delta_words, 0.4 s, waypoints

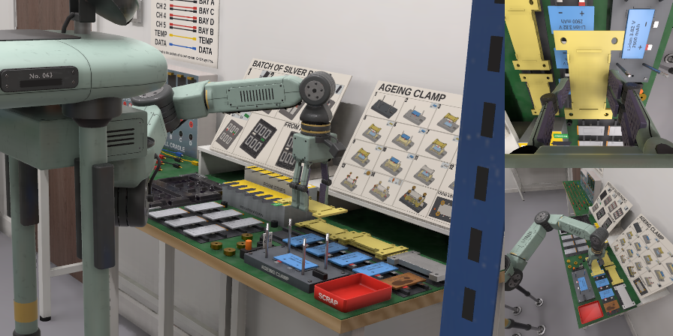R 150 494 1776, 1 100 1, -79 1 -61, 55. Base. Camera 1424, 1 23 97, 100 -4 0

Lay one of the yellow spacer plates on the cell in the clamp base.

R left 31 up 8 near 94 tipnear 1 close 10 B500500500
